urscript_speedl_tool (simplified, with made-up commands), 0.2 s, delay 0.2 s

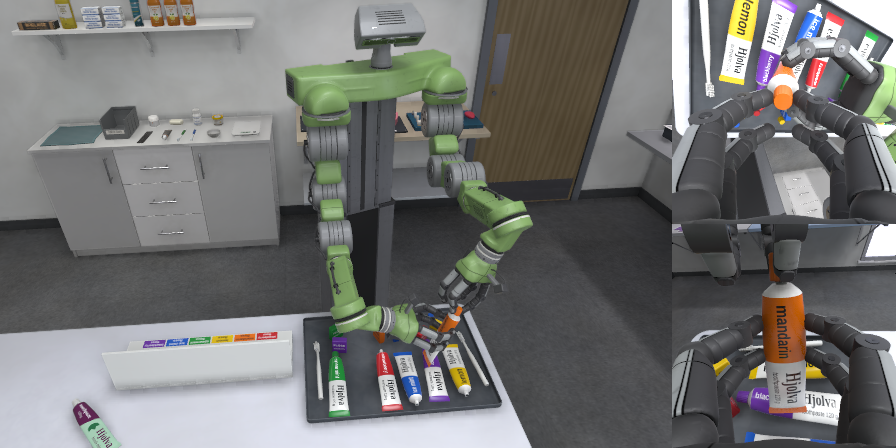R 254 853 827, 92 35 15, 15 4 -99, 31, tips 18 -23 146, 18 24 146, -18 27 146, -18 -25 146. L 276 788 847, -36 93 -3, -87 -35 -36, 16, tips 19 14 147, 18 -17 147, -18 -16 147, -18 16 146. Base. Camera 1005, -1 55 84, 100 1 0

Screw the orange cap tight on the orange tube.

right: speedl(in_tool([0.000, 0.000, 0.000, 0.00, 0.00, 0.00]), a=5)
right: rq_move(223)
right: set_thumb([0.000, 0.000, 0.000])
right: set_index([0.000, 0.000, 0.000])
right: set_middle([0.000, 0.000, 0.000])
right: set_ring([0.000, 0.000, 0.000])
left: speedl(in_tool([-0.001, 0.000, 0.004, 0.01, 0.02, 0.09]), a=5)
left: rq_move(255)
left: set_thumb([0.000, -0.073, -0.033])
left: set_index([0.000, 0.095, -0.043])
left: set_middle([0.000, 0.097, -0.045])
left: set_ring([0.000, -0.091, -0.045])
set_base([0.000, 0.000, 0.00])
